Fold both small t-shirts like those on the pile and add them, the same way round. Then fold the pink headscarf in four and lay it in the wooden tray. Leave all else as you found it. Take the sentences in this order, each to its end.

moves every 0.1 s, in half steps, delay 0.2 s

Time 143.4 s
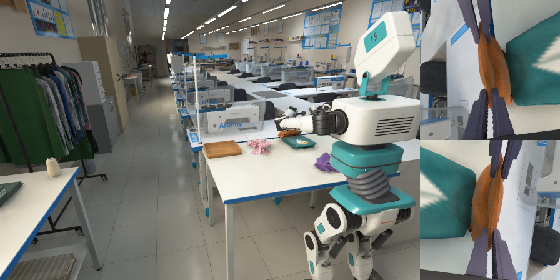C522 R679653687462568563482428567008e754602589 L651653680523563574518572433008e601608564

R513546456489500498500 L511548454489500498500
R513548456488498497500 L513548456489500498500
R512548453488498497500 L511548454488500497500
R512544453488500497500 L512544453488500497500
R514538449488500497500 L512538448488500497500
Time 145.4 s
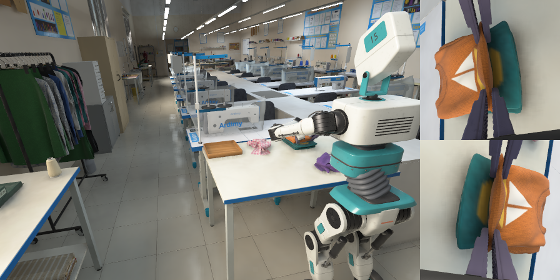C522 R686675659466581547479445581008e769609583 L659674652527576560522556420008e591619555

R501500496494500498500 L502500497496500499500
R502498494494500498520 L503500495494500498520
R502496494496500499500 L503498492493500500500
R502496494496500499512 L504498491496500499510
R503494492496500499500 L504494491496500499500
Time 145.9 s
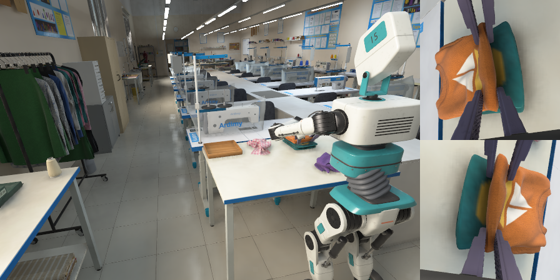C522 R686674658467583544479447582025e769608583 L659674651527577557522553418028e591618556

R501492491496500499510 L502494489494500498509
R502490489496500499500 L504492491
R503490488496500499507 L503492488496502499508
R504488483496500499500 L504488483496502499500
R504486479495500497506 L504484479496500499506
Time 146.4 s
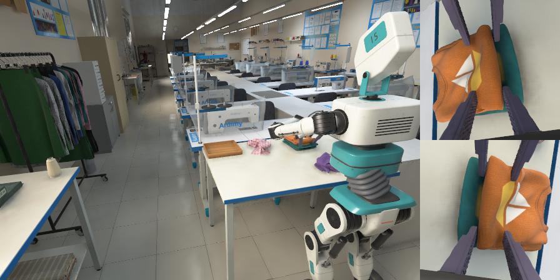C522 R687673655467585541478451584047e769607583 L660673648528580553522549416046e591617556

R509480468495500497500 L508480467494500498500
R515474455494500498507 L508472455494500498507
R519468453493500500500 L507466449494500498500
R519464453491500499509 L507462449492500497509
R521458454488500497500 L504460450488500497500
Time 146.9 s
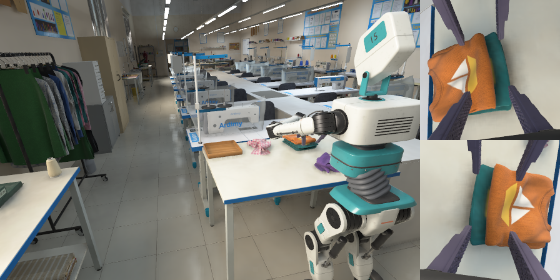C522 R689668649469587538478455586067e774604582 L661669642529582549522545413067e587615555

R524454453486498496508 L502454449486500496508
R527446455483498496500 L497446450483500496500
R530442458483500496509 L494440448483500496509
R532434459484500495500 L492434447485500497500
R536428459484500495509 L489428447485502497509
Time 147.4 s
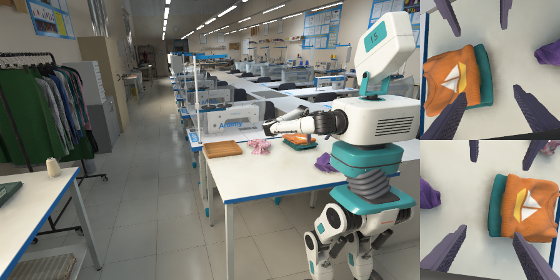C522 R696655635471592527476465591084e781597580 L662655626532586540524534409084e582610554

R539422459483500496500 L485422447483502496500
R537424462485500497500 L485424450484500495500
R523452477 L492452468
R507484493 L498484489
R501500503498500499500 L500500500497500501500
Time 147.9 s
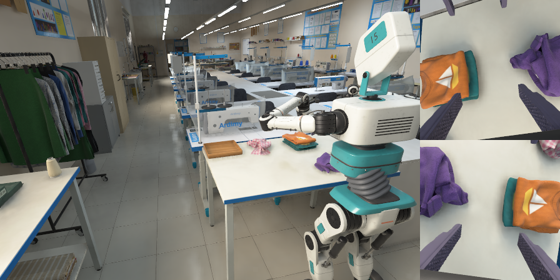C522 R706635623474595515476479595102e787588577 L659636611535589528524521405102e576601553

hold
hold
R512502482501488503497
R525506466503476507494
R533508462503472509500
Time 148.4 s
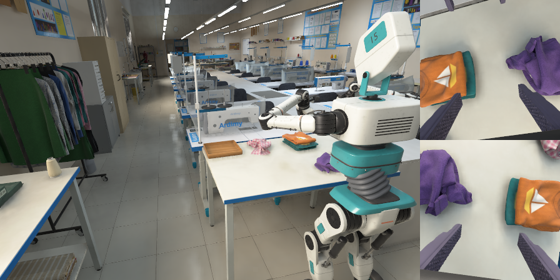C522 R707633623474596513475480595102e787587577 L658634610535590527524519405102e576599553

R530510462503470509497
R527512463504470508500
R527514463503472507496
R524514463502472508500
R521516464502472508497
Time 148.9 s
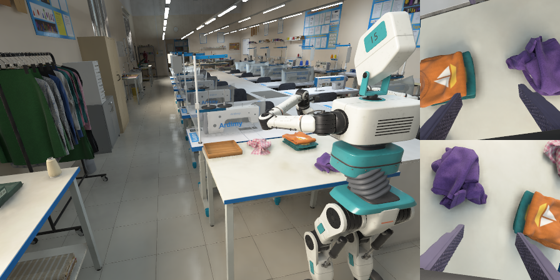C522 R714636613465593509453474585093e799590566 L658634610535590527524519405102e576599553

R521518464504472508500
R520518465504472508497
R518520466503470507500
R516522465502470508497
R513522466502472508500
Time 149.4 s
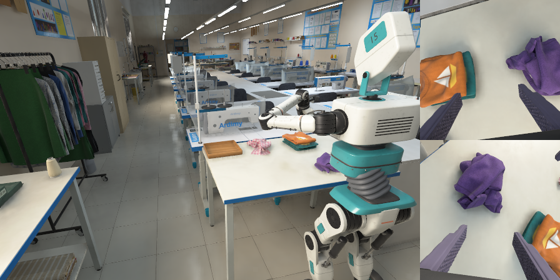C522 R720640604457590503436468570083e808592555 L658634610535590527524519405102e576599553

R512522467504472508497
R512524467504472508500
R509524468504472508497
R505524470508474510500
R504526472510478514497
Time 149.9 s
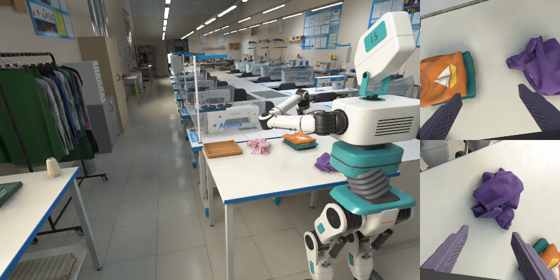C522 R724646593450586492422459547077e812592547 L658634610535590527524519405102e576599553

R503530471512478515500
R502532472513478516500
R500534474513478516500
R500536474513480516495
R499540476513480516500
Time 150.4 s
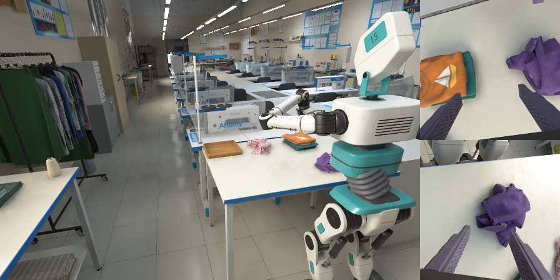C522 R725654585442580488420445523071e815591539 L658634610535590527524519405102e576599553

R498540477515478514500
R497542476515478514500
R495540478513480516500
R497524486508488510500
R498508496503496502497
